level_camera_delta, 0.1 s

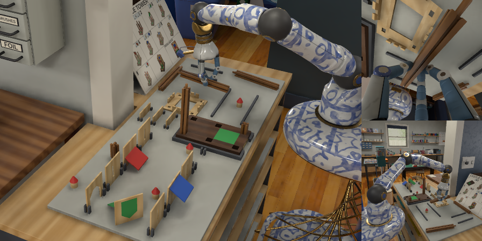R 141 893 1579, 17 98 -6, 42 -2 91, 10, tips 0 -29 146, 5 1 146, -5 2 146. Base. Camera 991, 2 57 82, 100 -4 0

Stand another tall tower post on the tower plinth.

R501479453512500526512t500520492i474486479m526486479 B500500500
